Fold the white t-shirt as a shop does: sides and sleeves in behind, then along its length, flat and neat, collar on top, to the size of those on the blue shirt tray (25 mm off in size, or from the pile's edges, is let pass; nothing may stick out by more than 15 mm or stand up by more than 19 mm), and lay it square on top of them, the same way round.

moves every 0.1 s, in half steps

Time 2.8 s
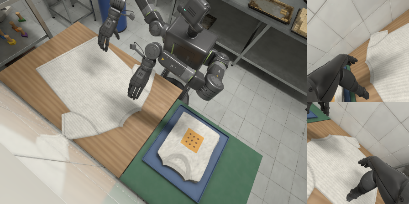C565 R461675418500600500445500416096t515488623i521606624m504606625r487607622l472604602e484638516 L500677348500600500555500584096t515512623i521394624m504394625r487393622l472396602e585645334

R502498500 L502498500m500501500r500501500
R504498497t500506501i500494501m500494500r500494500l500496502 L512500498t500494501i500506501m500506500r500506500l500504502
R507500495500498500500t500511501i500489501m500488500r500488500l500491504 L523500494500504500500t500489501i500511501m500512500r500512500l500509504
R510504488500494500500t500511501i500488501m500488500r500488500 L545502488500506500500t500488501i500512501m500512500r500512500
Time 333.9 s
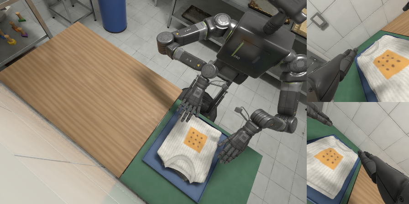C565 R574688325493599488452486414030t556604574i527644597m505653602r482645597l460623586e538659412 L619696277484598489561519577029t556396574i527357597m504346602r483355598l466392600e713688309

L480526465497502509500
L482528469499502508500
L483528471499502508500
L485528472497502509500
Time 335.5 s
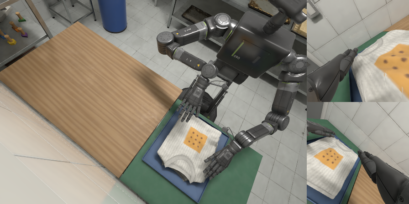C565 R574688325493599488452486414030t556604574i527644597m505653602r482645597l460623586e539659412 L607722260467593485560533573029t556396574i527357597m504346602r483355598l466392600e710696315

L498524498499500504500
L498522500
L500520502
L500520502
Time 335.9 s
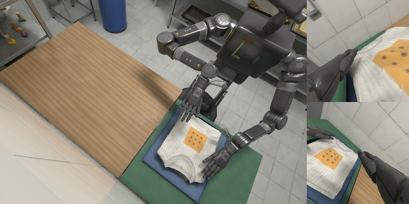C565 R574688326493599488452486414030t556604574i527644597m505653602r482645597l460623586e539659412 L607727260465593485559534573029t556396574i527357597m504346602r483355598l466392600e710698317

L500518502
L500518502
L500516502
L500514502
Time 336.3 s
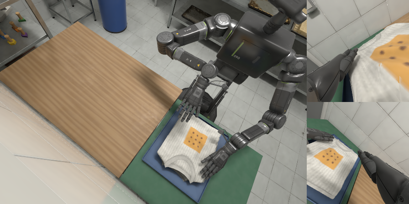C565 R574688325493599488452486414030t556604574i527644597m505653602r482645597l460623586e539659412 L607731260465593485559534573029t556396574i527357597m504346602r483355598l466392600e709699318

L498512502
L500512502
L500512502
L502510502
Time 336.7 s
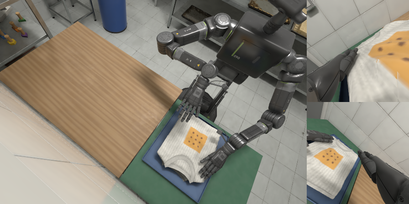C565 R574688326493599488452486414030t556604574i527644597m505653602r482645597l460623586e539659412 L606733260465593485559534573029t556396574i527357597m504346602r483355598l466392600e709700319

L500506502
L500504502
hold
hold
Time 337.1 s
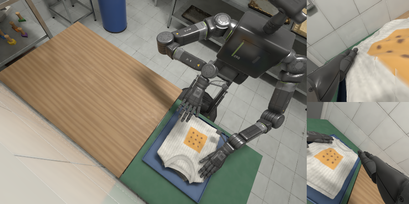C565 R574688326493599488452486414030t556604574i527644597m505653602r482645597l460623586e539659412 L606735260465593485559534573029t556396574i527357597m504346602r483355598l466392600e708701320

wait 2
L500500502
L498500502
L497498505
L497498505
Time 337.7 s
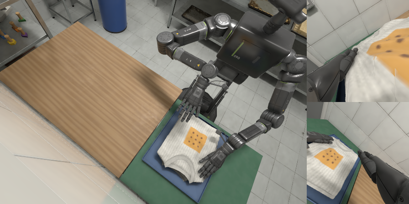C565 R574688325493599488452486414030t556604574i527644597m505653602r482645597l460623586e539659412 L606735260465593485559534573029t556396574i527357597m504346602r483355598l466392600e708701320

L495498505
L495498507
L493498507
L495498507
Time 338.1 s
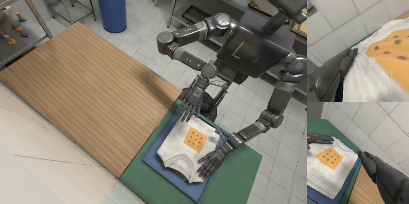C565 R574688325493599488452486414030t556604574i527644597m505653602r482645597l460623586e539659412 L605735261465593485559534573029t556396574i527357597m504346602r483355598l466392600e707701320

L495498505
L495498505
L493498505
L495498505
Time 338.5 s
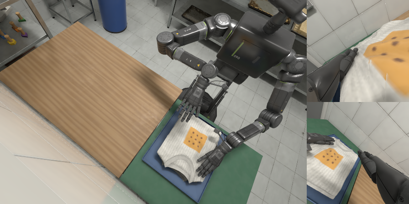C565 R574688325493599488452486414030t556604574i527644597m505653602r482645597l460623586e539659412 L603735262465593485559534573029t556396574i527357597m504346602r483355598l466392600e706702321

L495498507
L495498507
L493498507
L493498505
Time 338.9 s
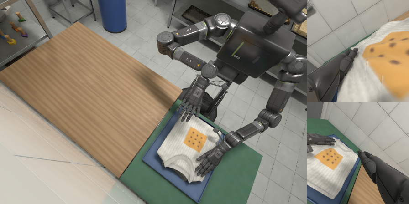C565 R574688325493599488452486414030t556604574i527644597m505653602r482645597l460623586e539659412 L602736263465593485559534573029t556396574i527357597m504346602r483355597l466392600e705702321

L495498505
L495498505
L497498505
L499498504
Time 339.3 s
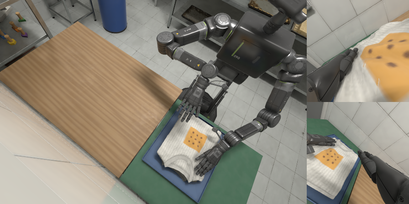C565 R574688325493599488452486414030t556604574i527644597m505653602r482645597l460623586e539659412 L601735263465593485559534573029t556396574i527357597m504346602r482355597l466392600e704702321

hold
L500498502
L500498502
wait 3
L500498502
L498498502
hold
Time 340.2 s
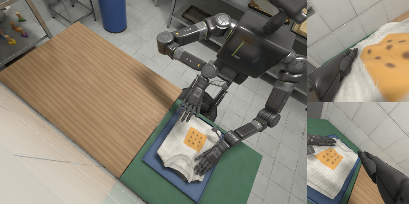C565 R574688325493599488452486414030t556604574i527644597m505653602r482645597l460623586e539659412 L600735264465593485559534573029t556396574i527357597m504346602r482355597l466392600e704702322

L499498504
L499498504
L497498505
hold
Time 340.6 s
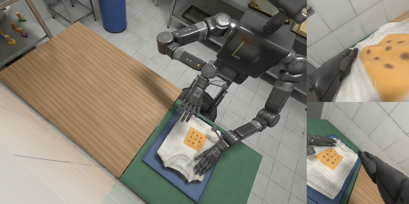C565 R574688326493599488452486414030t556604574i527644597m505653602r482645597l460623586e539659412 L600735264465593485559534573029t556396574i527357597m504346602r482355597l466392600e703703322

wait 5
L500496502
hold
L500494502
L502494502
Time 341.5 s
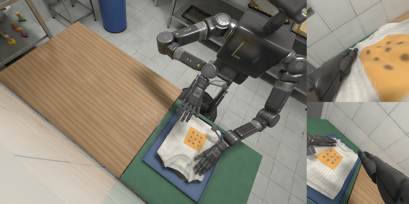C565 R574688325493599488452486414030t556604574i527644597m505653602r482645597l460623586e539659412 L600735264465593485559534573029t556396574i527357597m504346602r482355597l466392600e703703322

L502490502
L502490500
L500488500
L500486502
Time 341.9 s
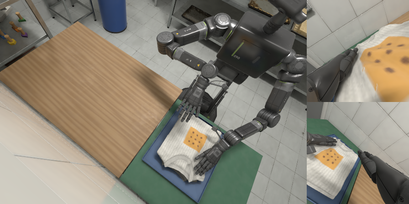C565 R574688326493599488452486414030t556604574i527644597m505653602r482645597l460623586e539659412 L600733264465593485559534573029t556396574i527357597m504346602r482355597l466392600e703702321

L500484502
L502484502
L504482499
L504482499
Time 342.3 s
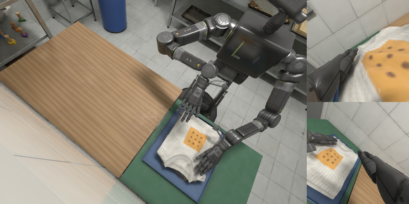C565 R574688326493599488452486414030t556604574i527644597m505653602r482645597l460623586e539659412 L600731264465593485559534573029t556396574i527357597m504346602r483355597l466392600e704702321

L502486500
hold
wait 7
L502496502
L502494500
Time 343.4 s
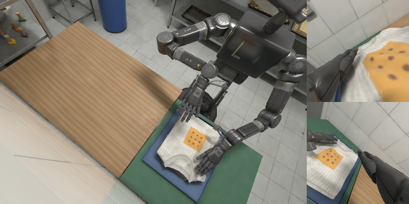C565 R574688326493599488452486414030t556604574i527644597m505653602r482645597l460623586e539659412 L600730264465593485559534573029t556396574i527357597m504346602r483355597l466392600e704701320

L502492500
L502490500
L502486502
L502482502
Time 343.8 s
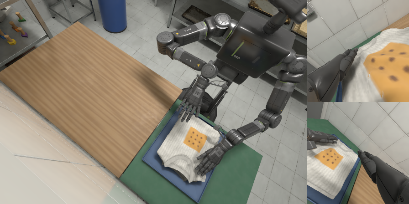C565 R574688326493599488452486414030t556604574i527644597m505653602r482645597l460623586e539659412 L600728264465593485559534573029t556396574i527357597m504346602r483355597l466392600e704701320

L504478499
L504478499
L504474499
L502474502
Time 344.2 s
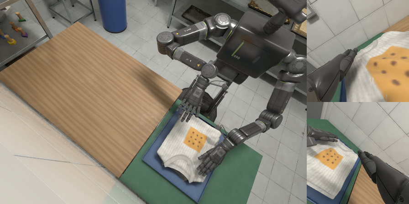C565 R574688326493599488452486414030t556604574i527644597m505653602r482645597l460623586e539659412 L600725264465593485559534573029t556396574i527357597m504346602r483355597l466392600e704700319

L505470503501498496500
L507470505501498494500
L510464508501498492500
L512464512503498491500
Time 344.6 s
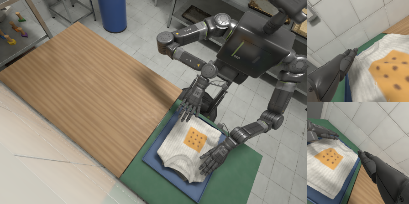C565 R574688326493599488452486414030t556604574i527644597m505653602r482645597l460623586e539659412 L602719264469594485560532574029t556396574i527357597m504346602r483355598l466392600e704698317

L515460516503498491500
L517462517503498493500
L517462517501498494500
L518464519501498494500
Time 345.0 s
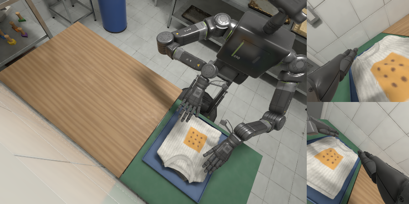C565 R574688326493599488452486414030t556604574i527644597m505653602r482645597l460623586e539659412 L605712268474595486560528575029t556396574i527357597m504346602r483355598l466392600e705696315

L518464521501498492500
L520464523503498491500
L523464524503498493500
L525464526501498494500
